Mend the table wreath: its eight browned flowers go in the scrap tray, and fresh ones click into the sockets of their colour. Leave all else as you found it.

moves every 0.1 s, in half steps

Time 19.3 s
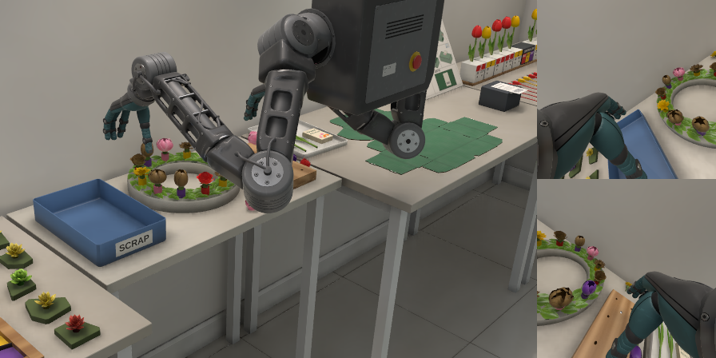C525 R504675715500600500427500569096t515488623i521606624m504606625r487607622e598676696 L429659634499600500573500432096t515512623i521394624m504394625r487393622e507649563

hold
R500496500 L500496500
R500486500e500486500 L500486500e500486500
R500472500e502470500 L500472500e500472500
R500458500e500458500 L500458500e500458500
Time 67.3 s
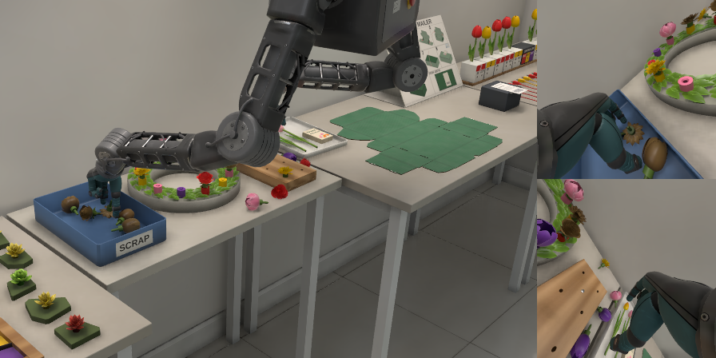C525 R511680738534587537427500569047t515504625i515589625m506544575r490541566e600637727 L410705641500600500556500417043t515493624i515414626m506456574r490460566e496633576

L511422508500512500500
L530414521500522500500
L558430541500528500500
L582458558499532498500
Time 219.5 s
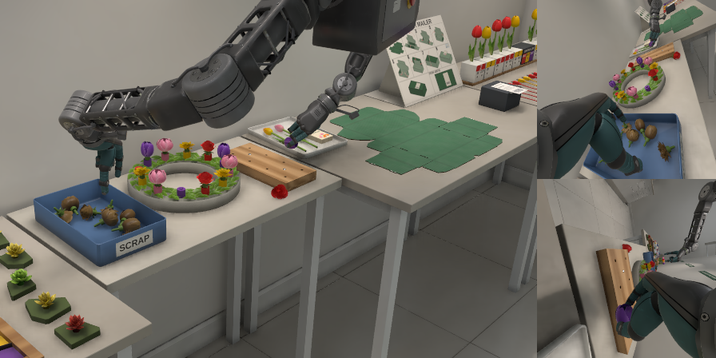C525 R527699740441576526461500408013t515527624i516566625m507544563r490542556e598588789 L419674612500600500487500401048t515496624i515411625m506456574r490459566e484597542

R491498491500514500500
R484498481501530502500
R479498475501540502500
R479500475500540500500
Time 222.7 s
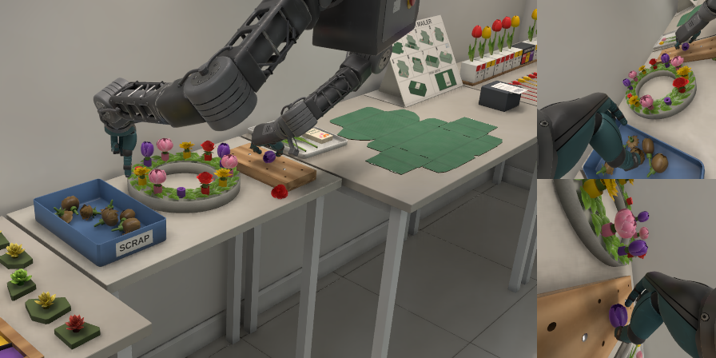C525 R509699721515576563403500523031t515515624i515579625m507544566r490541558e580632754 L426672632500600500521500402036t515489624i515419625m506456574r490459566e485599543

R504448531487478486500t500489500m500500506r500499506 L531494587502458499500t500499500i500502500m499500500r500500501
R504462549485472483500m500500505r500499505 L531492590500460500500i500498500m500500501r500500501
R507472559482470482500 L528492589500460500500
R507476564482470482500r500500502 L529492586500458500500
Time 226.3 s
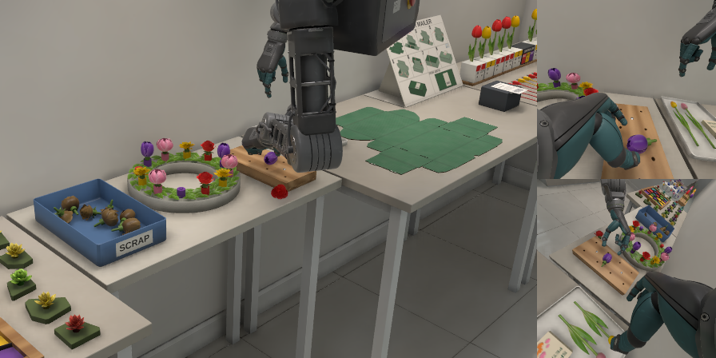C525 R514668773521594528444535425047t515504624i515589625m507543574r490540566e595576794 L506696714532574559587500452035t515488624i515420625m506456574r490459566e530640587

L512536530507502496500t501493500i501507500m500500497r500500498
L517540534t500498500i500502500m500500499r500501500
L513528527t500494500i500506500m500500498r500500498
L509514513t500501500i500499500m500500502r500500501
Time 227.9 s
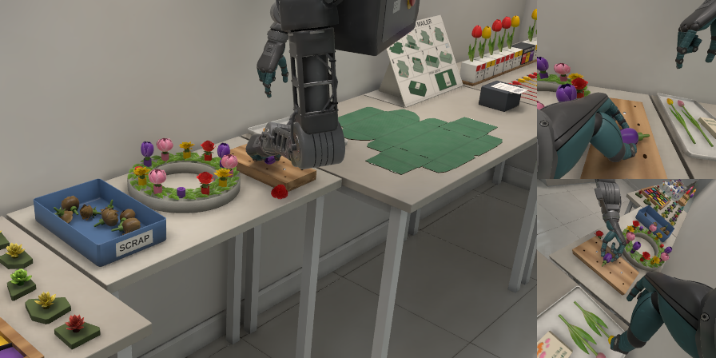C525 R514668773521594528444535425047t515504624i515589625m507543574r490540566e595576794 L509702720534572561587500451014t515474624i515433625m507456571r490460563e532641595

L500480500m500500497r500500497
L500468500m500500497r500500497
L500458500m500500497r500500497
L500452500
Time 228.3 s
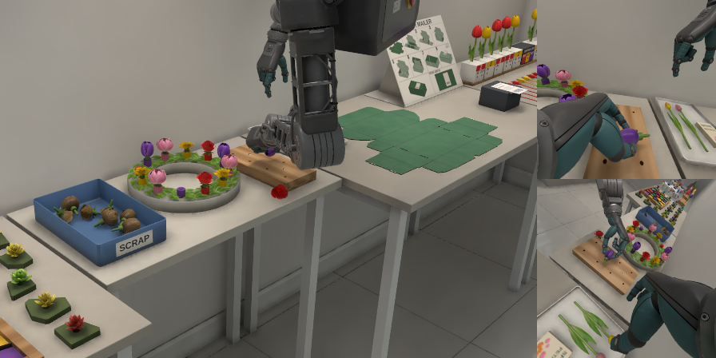C525 R514668773521594528444535425047t515504624i515589625m507543574r490540566e595576794 L509696720534572561587500451013t515473624i516434625m507456567r490460559e532640593

L502460499m500500497r500499498
hold
Lm500500497r500499498
hold
hold
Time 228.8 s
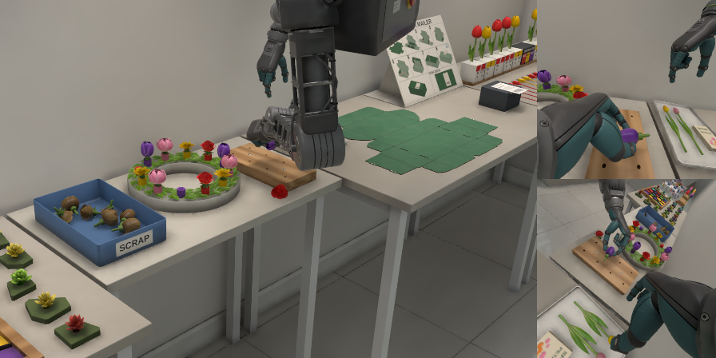C525 R514668773521594528444535425047t515504624i515589625m507543574r490540566e595576794 L509692720534572561587500451012t515472624i516434625m507456564r490458556e532640591

L499466503492504511500m500499499r499498499
L498434501484508521500e486500498
L492416493478512528500e474502497
L481424480476514529500
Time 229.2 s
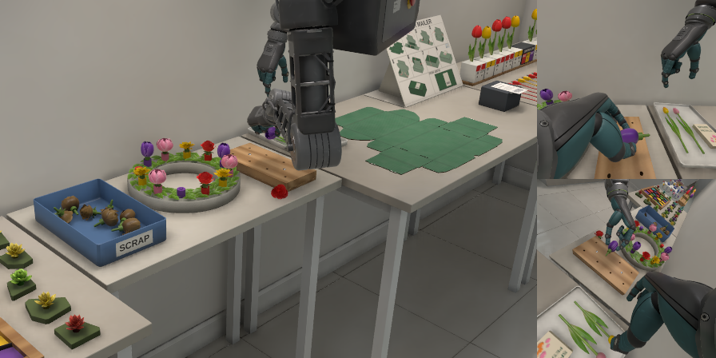C525 R514668773521594528444535425047t515504624i515589625m507543574r490540566e595576794 L509682720528581552584506447013t515472624i516435625m507455563r489456555e530640591

L466440463476514529500
L454458451476514529500
L445476442475514530500
L444486440475514530500
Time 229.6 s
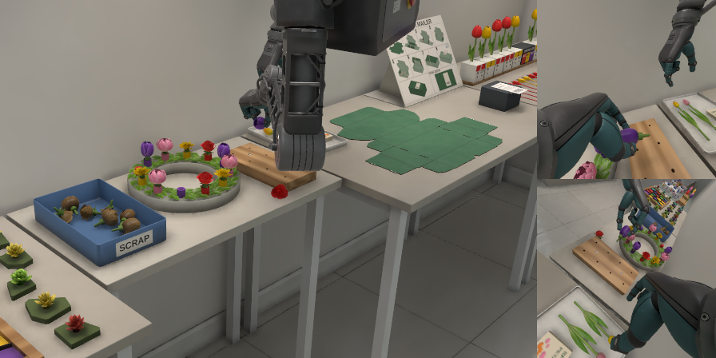C525 R514668773521594528444535425047t515504624i515589625m507543574r490540566e595576794 L500673710514593535577513437013t515472624i516435625m507455563r489456555e521640587

L444494440476512529500
L444496440476512529500
L443498439476514529500e448482463
L443498439475514530500e448480461
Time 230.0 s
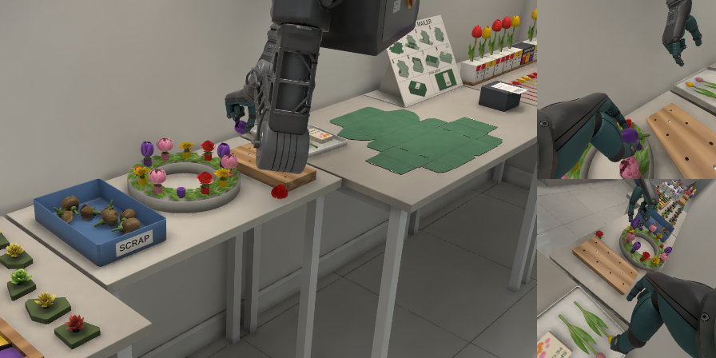C525 R514668773521594528444535425047t515504624i515589625m507543574r490540566e595576794 L488672697496598519568516428013t515472624i516435625m507455563r489456555e512637579

L443500439475514530500e452478461
L445502438476512529500e459476462
L445504438476512529500
L445504438475512530500
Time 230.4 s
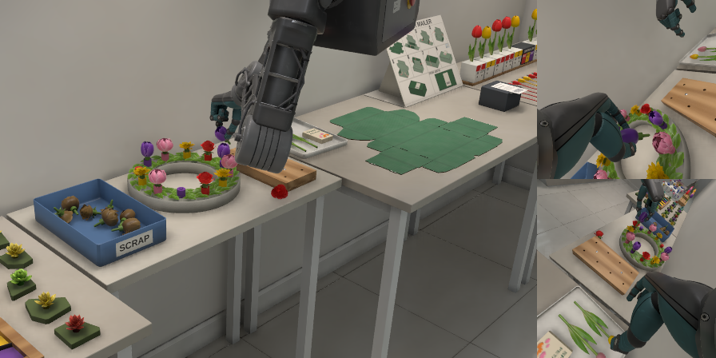C525 R514668773521594528444535425047t515504624i515589625m507543574r490540566e595576794 L476672684477597504557517420013t515472624i516435625m507455563r489456555e503632571

L443506439475514530500
R500500500 L446508440476514529500
L445512438476512529500
L446518440476512529500t504483496i502515496
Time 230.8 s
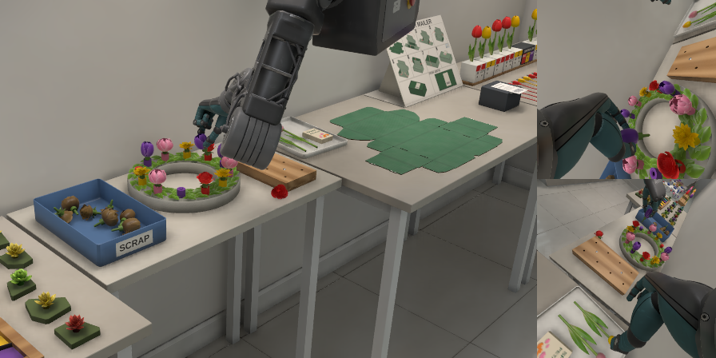C525 R514668773521594528444535425047t515504624i515589625m507543574r490540566e595576794 L464673671457590491546513412013t515472624i516435625m507455563r489456555e497626563

L450534444475512530500
L457550452475514530500
L476566469476512528500e498500501
L491570487479512526500t501485495i502516495e505512515
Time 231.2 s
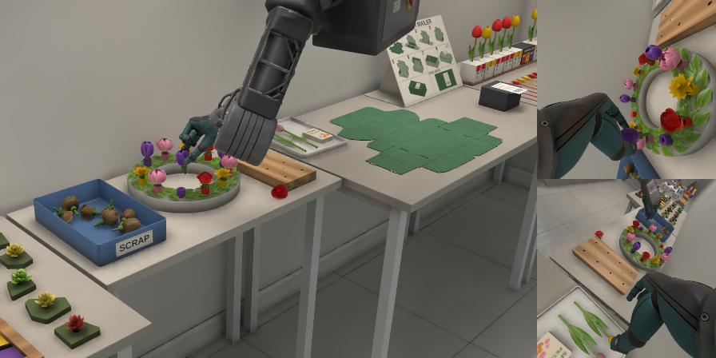C525 R514668773521594528444535425047t515504624i515589625m507543574r490540566e595576794 L455681661439577481536506407012t517472624i516434625m507455563r489456555e495623559

L500548500488508517500
L503522501
hold
hold
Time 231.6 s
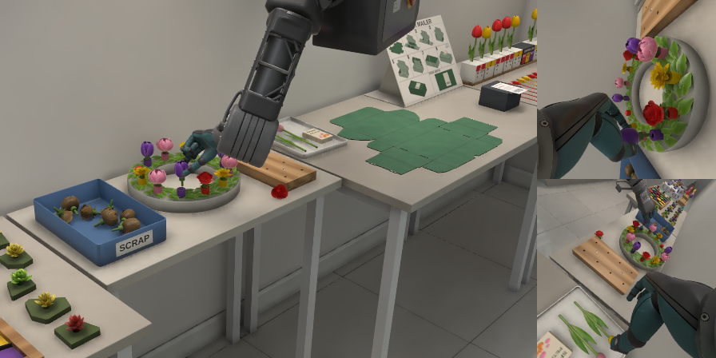C525 R514668773521594528444535425047t515504624i515589625m507543574r490540566e595576794 L454687661432571479533503406014t516474624i516434625m507455563r489456555e496625561

hold
L499500498500500504500
L499502498502500508500
L499508498502500508500
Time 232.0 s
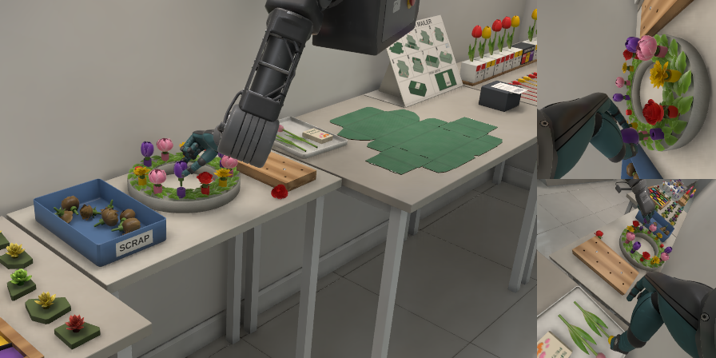C525 R514668773521594528444535425047t515504624i515589625m507543574r490540566e595576794 L454688660431569479533504406016t516475624i516433625m507455563r489456555e497625561

L500514500
L500520500
L500522500
L501522502
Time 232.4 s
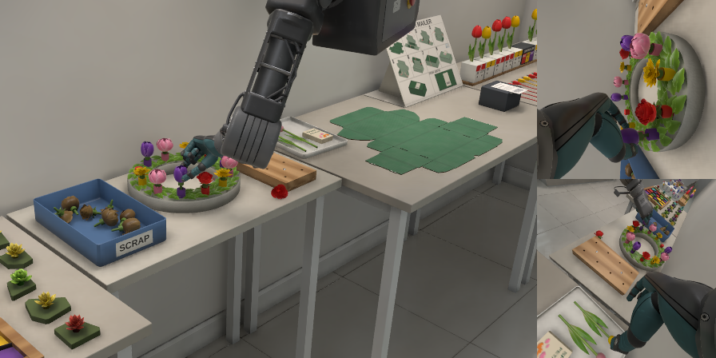C525 R514668773521594528444535425047t515504624i515589625m507543574r490540566e595576794 L454691660429568480533506406016t516475624i516432625m507455563r489456555e498626562

L500520500
L502518499
L503514496
L503514496
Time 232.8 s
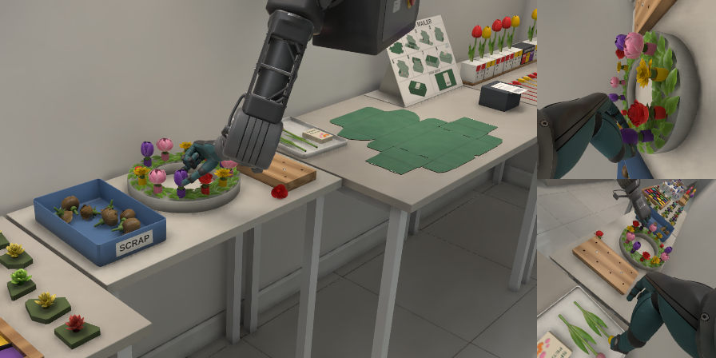C525 R514668773521594528444535425047t515504624i515589625m507543574r490540566e595576794 L454694661429568480533506406016t515474624i515432625m507455563r489456555e499627563

L502514495
L502512495
L502512495
hold
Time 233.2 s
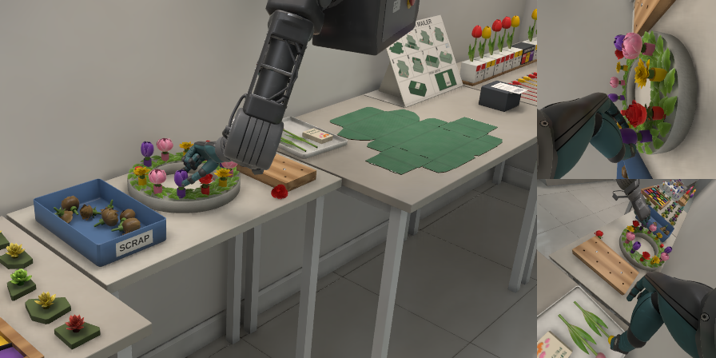C525 R514668773521594528444535425047t515504624i515589625m507543574r490540566e595576794 L454695661429567480532506406015t514474624i515432625m507455563r489456555e499627563

hold
hold
L499506498t502491498i501509498
L498504501t500501500i500501500
L498502501t500502500i500498500
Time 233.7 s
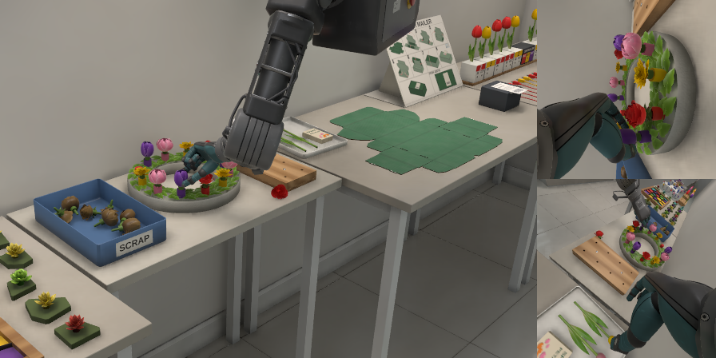C525 R514668773521594528444535425047t515504624i515589625m507543574r490540566e595576794 L455695661429568480533506406017t514475624i515431625m507455563r489456555e499627564

L498500501t500504500i500496500
L498496501t500510500i500490500m500501503r500501502
L500490500t501517500i501485500m500501507r501503506
L503468501502498499500t501513500m500502507r501503506
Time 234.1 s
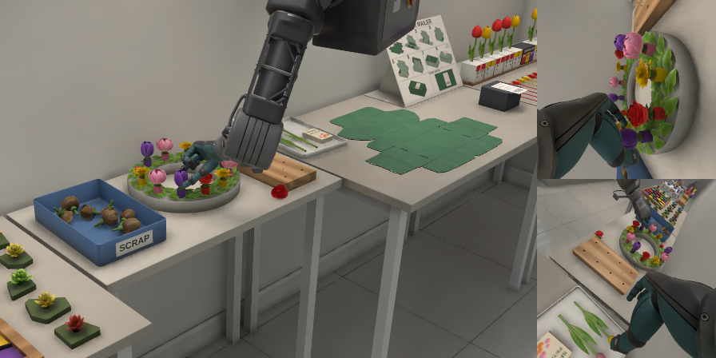C525 R514668773521594528444535425047t515504624i515589625m507543574r490540566e595576794 L454694661429568480533506406036t515488624i515418625m507456567r490459559e499627564

L507448501505496496500i500494500m500500506r501502507
L522456505513488489500t500501500m500500505
L537480508520482486500r500500504e519506497
L551500513525478483500
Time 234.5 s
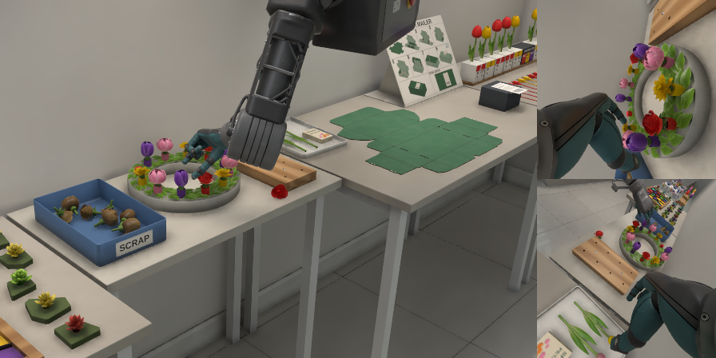C525 R514668773521594528444535425047t515504624i515589625m507543574r490540566e595576794 L460687662436575481542512410040t515491624i515415625m507457573r490460565e501627562

L550502511527478482500
L550502511528478480500
L547504510526478481500
L547506510526476481500m500500501
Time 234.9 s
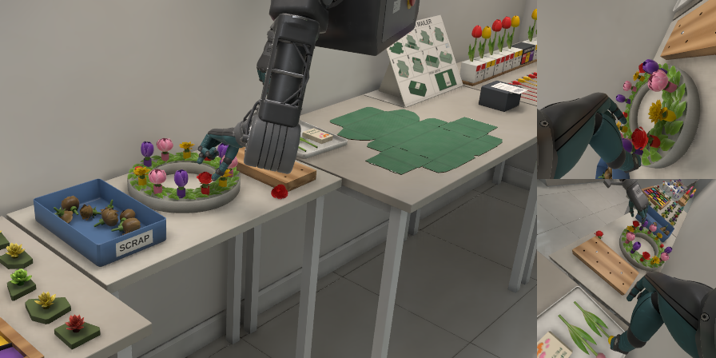C525 R514668773521594528444535425047t515504624i515589625m507543574r490540566e595576794 L470688665450586487557522421040t515491624i515415625m507457574r490460566e508629562

L547504510527476482500
L549504509527478482500
L549504509527478482500
L549506509528478480500e534502501
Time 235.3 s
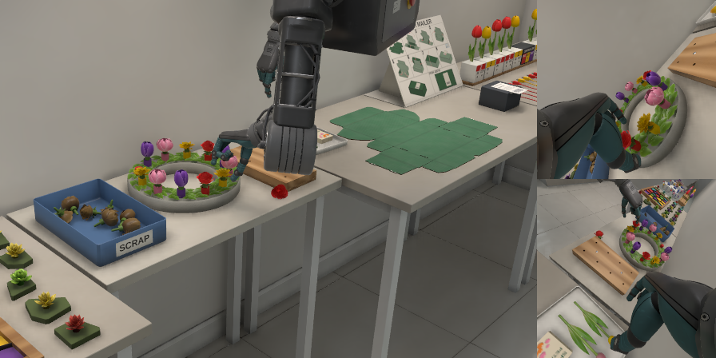C525 R514668773521594528444535425047t515504624i515589625m507543574r490540566e595576794 L481689667463593498572527436040t515491624i515415625m507457574r490460566e517630563

L549506509528478480500
L546506508526478481500
L549506509526478481500
L549508509527478482500
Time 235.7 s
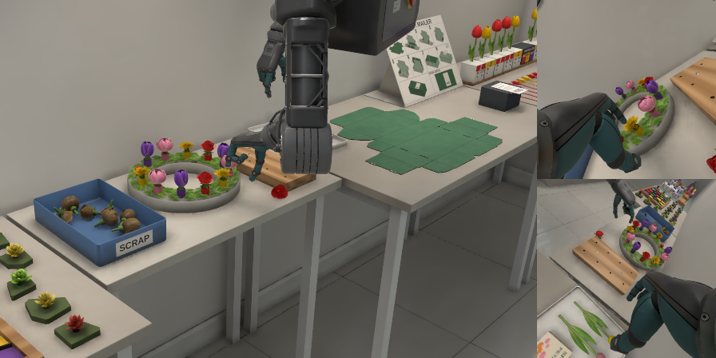C525 R514668773521594528444535425047t515504624i515589625m507543574r490540566e595576794 L491691669475596511584527453040t515491624i515415625m507457574r490460566e524630563

L549508509527478482500
L548508508526478481500
L550508507526478481500
L550510507526478481500e532496502
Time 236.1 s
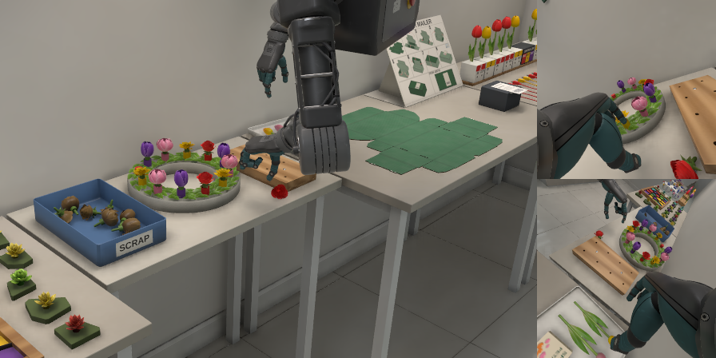C525 R514668773521594528444535425047t515504624i515589625m507543574r490540566e595576794 L501693671485595526593523472040t515491624i515415625m507457574r490460566e532630563

L551510508526478481500e530496503
L547512510529478481500
L549514509529478481500
L547520506526478481500
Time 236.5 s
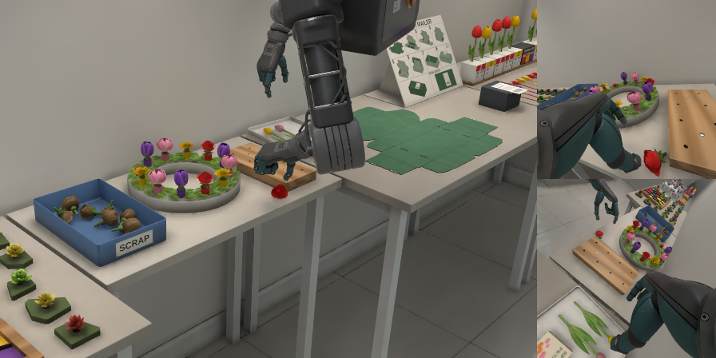C525 R514668773521594528444535425047t515504624i515589625m507543574r490540566e595576794 L511695674492590542599514490040t515491624i515415625m507457574r490460566e539629564

L543528506526478481500
L526540503526476481500
L513544500524478481500
L504530498516486488500
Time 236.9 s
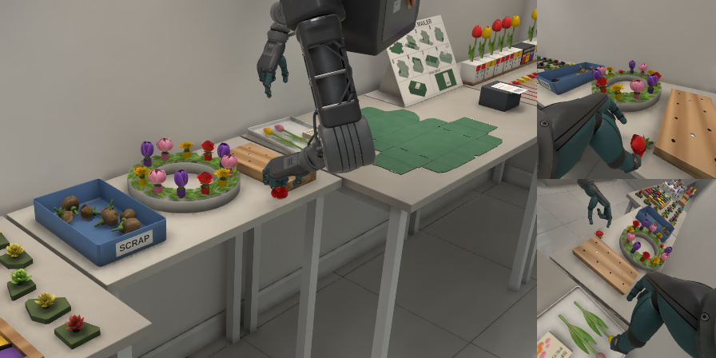C525 R514668773521594528444535425047t515504624i515589625m507543574r490540566e595576794 L516702675495582557600501507040t515491624i515415625m507457574r490460566e543629566

L502512499
L500502500
hold
hold
L500518513500496500500t500497500i500502500
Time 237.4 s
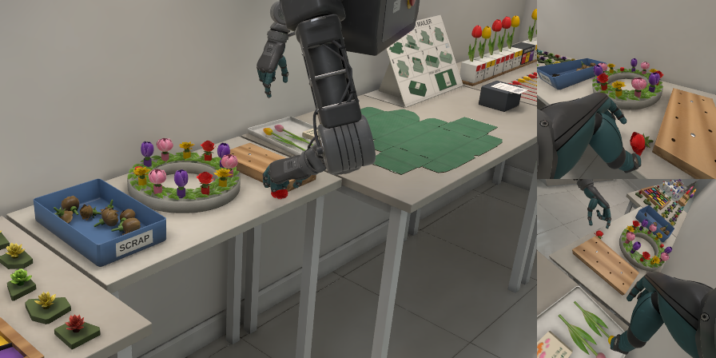C525 R514668773521594528444535425047t515504624i515589625m507543574r490540566e595576794 L517703675496582558600500508040t515491624i515415625m507457574r490460566e543629566

L500536527501494502500t501491500i501508500m500500498r500500499
L499540534501494502500t500497500i500502500m499500500r499500500
L499532525t501490499i501509499m500500498r500500498
L499518512t500502500i500498500m500500501r500500501
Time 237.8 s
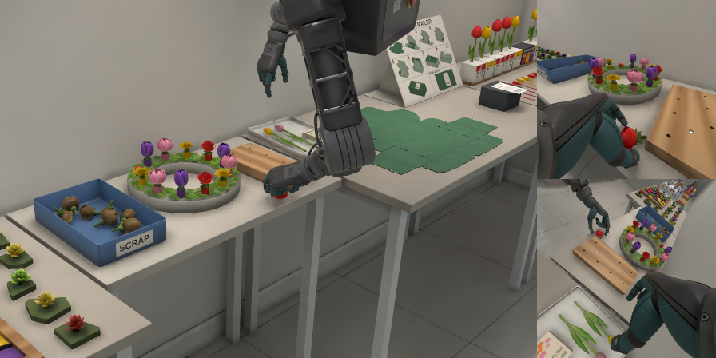C525 R514668773521594528444535425047t515504624i515589625m507543574r490540566e595576794 L516711681493581558599501511028t515483624i516423625m506457573r490460565e545632574

Li500498500r500500501
hold
hold
hold
Lt500488500i500512500
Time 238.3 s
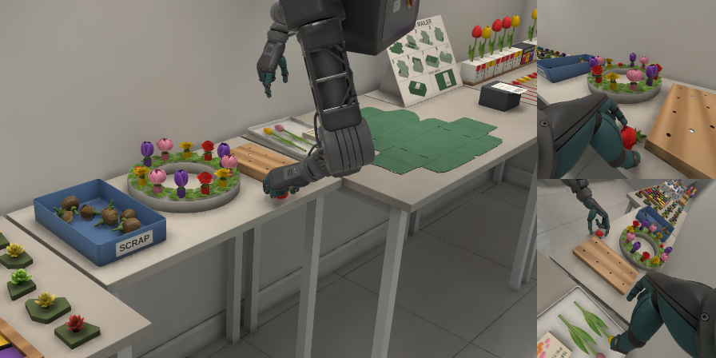C525 R514668773521594528444535425047t515504624i515589625m507543574r490540566e595576794 L516711681493581558599501511034t515487624i515419625m506457574r490460566e545632575

hold
Lt500498500i500501500
Lt500497499i500503499m500500498r500500498
L500496500t500496499i501504499m500500497r500500497
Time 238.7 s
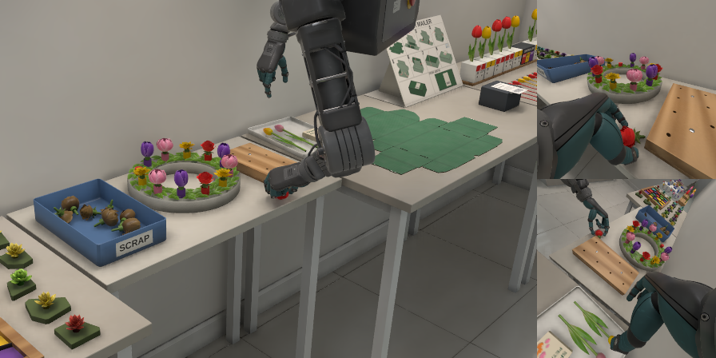C525 R514668773521594528444535425047t515504624i515589625m507543574r490540566e595576794 L516711681493581558599501511024t515480624i515426625m506457573r490460565e545632575

L500490500t500493499i500507499m500500497
L500480500m500500497r500500497e495498489
L500468500m500500497r500500497
L500458500m500500497
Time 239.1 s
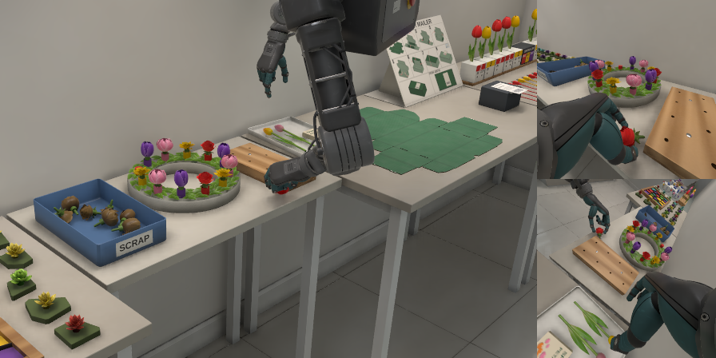C525 R514668773521594528444535425047t515504624i515589625m507543574r490540566e595576794 L516706681493581558599501511022t515479624i515427625m506457569r490460561e544632573

L500452500t500494499m500500497r500500497
L500460500m500500497r500499498
hold
hold
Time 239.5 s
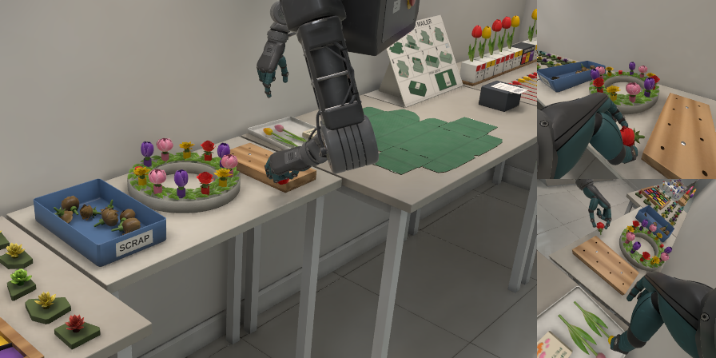C525 R514668773521594528444535425047t515504624i515589625m507543574r490540566e595576794 L516700681493582558599501511021t515478624i515427625m506457566r490459559e546630570

L500500500i501506499m500499499r500499499
hold
L500494500
L500466500492506502500
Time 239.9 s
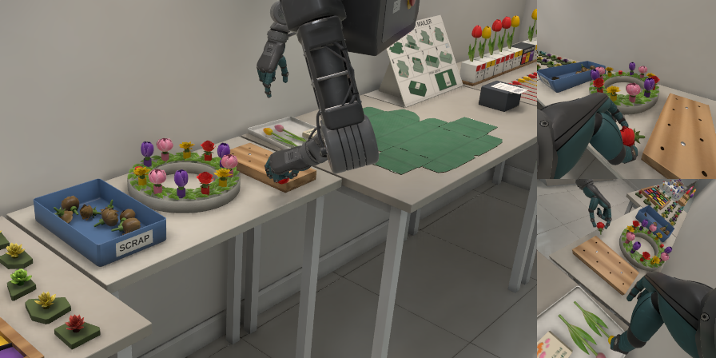C525 R514668773521594528444535425047t515504624i515589625m507543574r490540566e595576794 L516699681493582557599501511022t515478624i515428625m506456565r490458558e546630570

L496434502483512506500
L487406504473516509500
L470400508469518510500e497502504
L439416512469518510500e477516518
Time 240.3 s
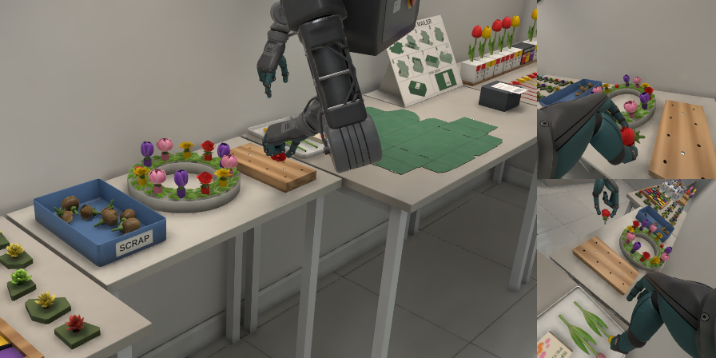C525 R514668773521594528444535425047t515504624i515589625m507543574r490540566e595576794 L513681681494590542600507499021t515478624i515428625m506456565r490458558e547629569

L409444514468520511500e459528531
L389468514468520511500e447534542
L387480515468520511500e437532544
L385490516469518513500e430530548
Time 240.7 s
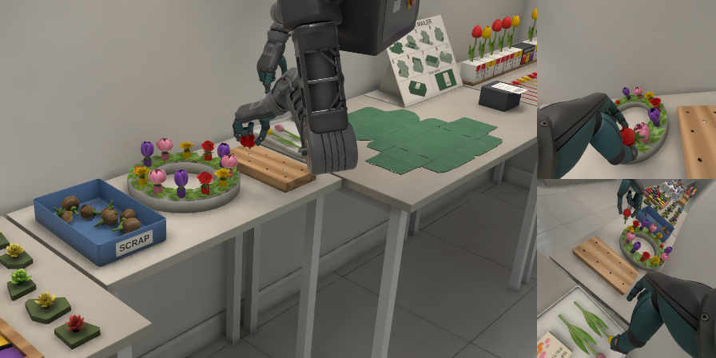C525 R514668773521594528444535425047t515504624i515589625m507543574r490540566e595576794 L491675683491597522598513483021t515478624i515428625m506456565r490458558e537635576

L384494514469518513500e424526549
L383498515468520511500
L384498514468520511500
L385500516468520511500
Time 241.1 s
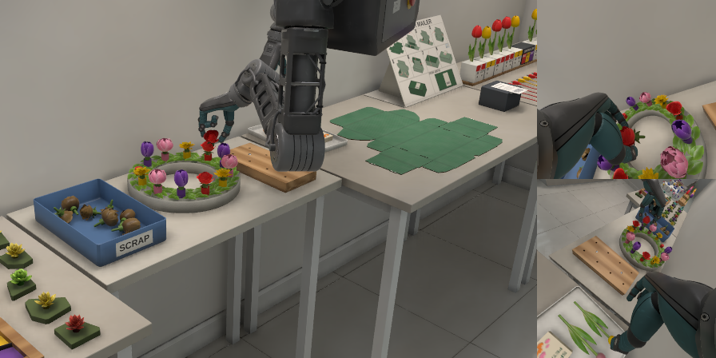C525 R514668773521594528444535425047t515504624i515589625m507543574r490540566e595576794 L467674685485599502593515468021t515478624i515428625m506456565r490458558e521640586

L387502515468518511500
L384502514469518510500e412496543
L386504513469520510500
L386508513468520511500
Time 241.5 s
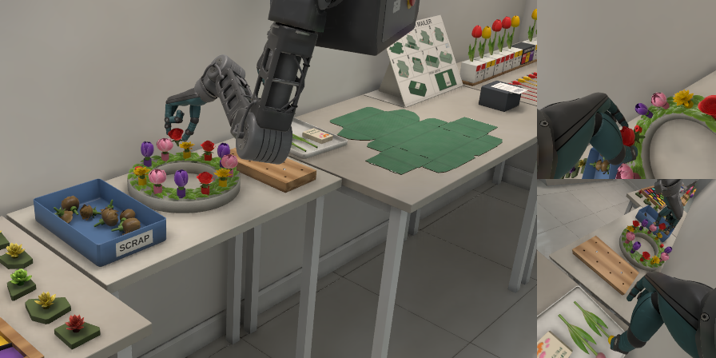C525 R514668773521594528444535425047t515504624i515589625m507543574r490540566e595576794 L444675687476596482587513452021t515478624i515428625m506456565r490458558e504639595

L389514514468520511500
L393528514470518512500t501494500
L406544513470518512500
L439564508471518510500
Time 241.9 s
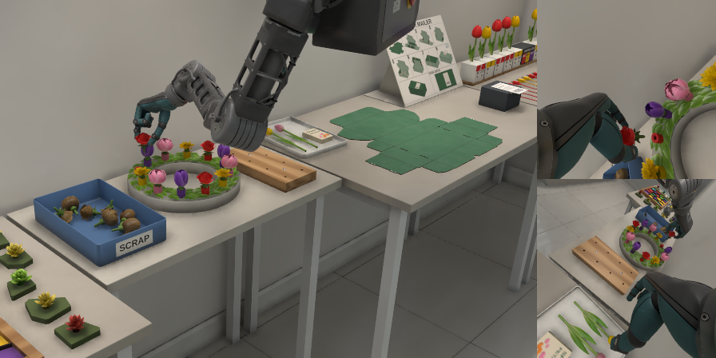C525 R514668773521594528444535425047t515504624i515589625m507543574r490540566e595576794 L423681689466587465579507440021t515478624i515428625m506456565r490458558e491636604

L474572506478516509500
L495552503487510506500
L503522501
L500502500500500500500
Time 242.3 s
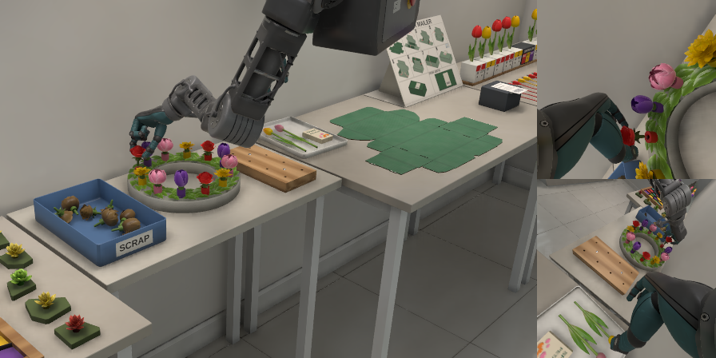C525 R514668773521594528444535425047t515504624i515589625m507543574r490540566e595576794 L421689689461583460576504435022t515478625i515427625m506456565r490458558e489635608

hold
hold
hold
L501500502496500502500
L504500503495500503500
